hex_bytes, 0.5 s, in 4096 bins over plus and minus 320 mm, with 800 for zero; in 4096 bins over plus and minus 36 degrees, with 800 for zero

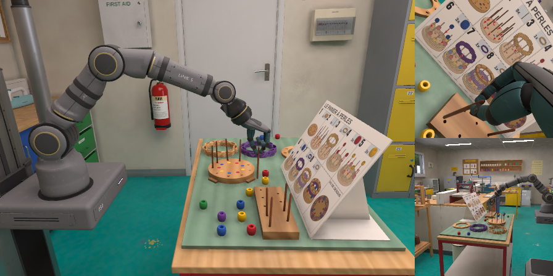R 147 329 799, 1 100 -1, 100 -1 1, 0, tips 13 32 104, 13 47 105, 5 37 58. Base. Camera 495, -1 33 94, 100 3 0

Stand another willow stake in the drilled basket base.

AC28098137CE7DC71DFFF805807800800800800800800800800800800
